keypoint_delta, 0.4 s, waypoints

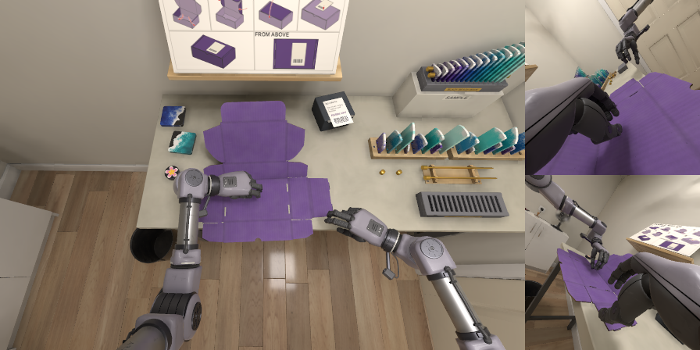R 223 739 124, -53 80 29, -66 -60 44, 46, tips 15 16 125, 23 77 125, 5 77 125, -11 40 65, -27 38 59. L -31 772 228, 45 89 6, -89 45 -10, 13, tips 15 -32 124, 22 -61 125, 5 -61 125, -11 -40 66, -27 -38 60. Base. Head 0 69. Camera 1661, 0 93 36, 100 0 0

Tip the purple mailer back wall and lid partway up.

R473506447496496502502501498t500501500i500500500m500500500r500499501l500500501 L504527508497501495490507491t500500500i500500500m500499500r500500500l500500500 B500500501
